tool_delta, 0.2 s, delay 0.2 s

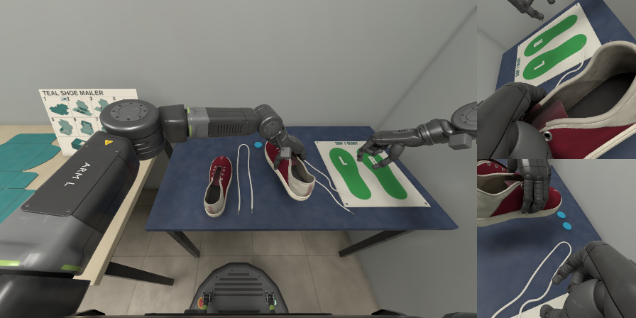R 427 403 336, -12 98 -13, -71 0 71, 17, tips 15 24 124, 15 70 126, 6 43 74, -10 40 66, -21 39 60. L 178 453 368, -1 100 0, -97 -1 -23, 72, tips 17 -3 125, 21 -88 125, 4 -91 125, -12 -94 122, -27 -93 108. Base. Head 0 46. Camera 603, 0 75 66, 100 0 0

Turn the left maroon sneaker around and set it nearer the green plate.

R500500500500500500499t500500501i501499500m500500500r500500499l500500500 L513466514501499530485t499466496i500517499m500508499r500504501l500501500 B500500500
